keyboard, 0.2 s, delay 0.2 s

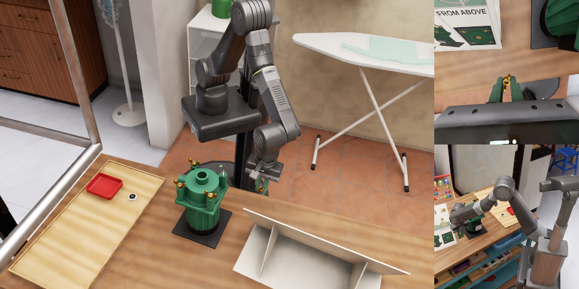R 162 909 782, 0 100 0, -92 0 40, 14. Base. Camera 1037, 1 67 74, 100 -2 0

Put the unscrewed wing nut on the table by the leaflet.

> f37 x14
